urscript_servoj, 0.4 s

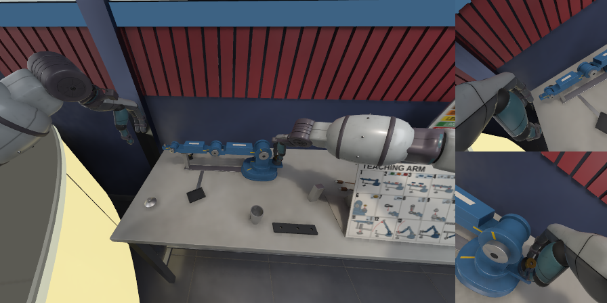R joints 110 50 -106 101 51 -54 68, 798 -225 965, 3 1 -100, 100 0 3, 22, tips 20 37 153, 30 80 154, 6 79 154. L joints 74 70 -36 118 64 -84 39, 659 380 1174, 0 -1 -100, -100 0 0, 59, tips 22 -18 153, 30 -97 155, 6 -97 155. Torso joints 502. Base. Head 3 39. Camera 186 5 1482, 78 4 -63, 5 -100 0
servoj([1.9273, 0.8782, -1.8487, 1.7676, 0.8826, -0.9451, 1.1908]) # right
rq_move(207) # right
set_thumb([0.020, 0.037, 0.153]) # right
set_index([0.030, 0.080, 0.154]) # right
set_middle([0.006, 0.079, 0.154]) # right
servoj([1.2979, 1.2156, -0.6350, 2.0661, 1.1243, -1.4678, 0.6868]) # left
rq_move(129) # left
set_thumb([0.022, -0.018, 0.153]) # left
set_index([0.030, -0.097, 0.155]) # left
set_middle([0.006, -0.097, 0.155]) # left
set_torso([0.502])
set_base([0.000, 0.000, 0.0000])
set_head([0.0531, 0.6807])

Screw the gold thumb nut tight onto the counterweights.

servoj([1.9108, 0.8135, -1.8213, 1.7717, 0.8147, -1.2148, 1.5546]) # right
rq_move(241) # right
set_thumb([0.021, 0.039, 0.152]) # right
set_index([0.030, 0.077, 0.154]) # right
set_middle([0.006, 0.078, 0.153]) # right
servoj([1.3003, 1.2155, -0.6337, 2.0677, 1.1249, -1.4700, 0.6877]) # left
rq_move(130) # left
set_middle([0.006, -0.097, 0.154]) # left
set_base([0.000, 0.000, -0.0001])
